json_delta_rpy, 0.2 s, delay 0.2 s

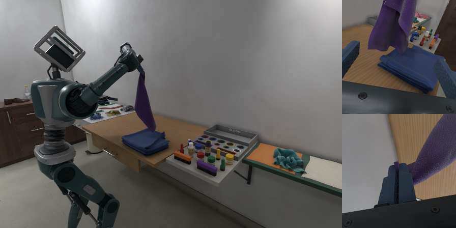R 562 -81 1319, 62 0 -79, -79 -3 -62, 3. L 438 175 1094, 47 -88 -10, -88 -47 -1, 110. Base. Camera -279 -1141 1403, 70 65 -29, 68 -73 -1

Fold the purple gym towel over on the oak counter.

{"right": {"grip": 0.01}, "base": {"forward": -16.9, "left": 33.5, "turn_left": 0.1}}
